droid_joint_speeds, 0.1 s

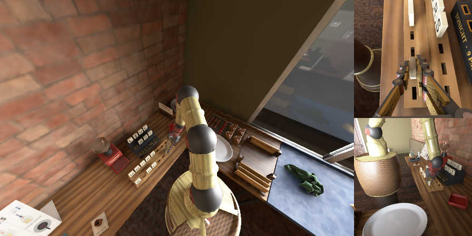R joints 27 41 32 92 40 47 14, 464 -71 61, -12 59 -80, 98 21 1, 13. Torso joints 415. Base. Camera 42 141 1043, 52 -39 -76, -60 -80 0

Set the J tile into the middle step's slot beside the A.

[0.00, -0.04, 0.00, 0.03, 0.00, 0.00, 0.00, 1.00, 0.000, 0.000, 0.000, 0.00]
